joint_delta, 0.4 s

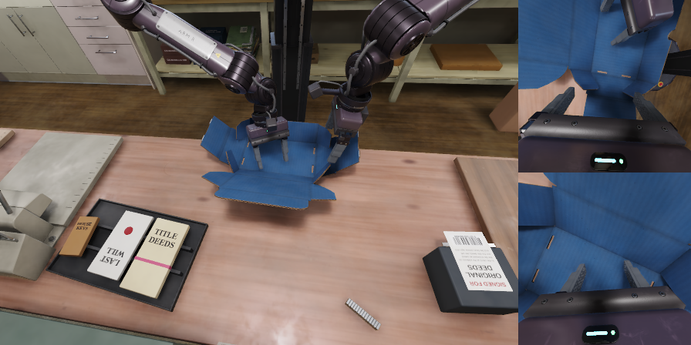R joints 58 42 -102 102 -36 -42 114, 437 -109 818, 37 11 -92, 28 -96 0, 70. L joints 73 26 -93 88 -71 -8 51, 463 44 916, -3 -17 -98, -99 14 0, 110. Torso joints 831. Base. Camera 908 -124 1390, -60 -4 -80, 3 100 -7

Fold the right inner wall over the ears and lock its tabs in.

R496495500488495511502500 L494412483336488580407500 B500500500
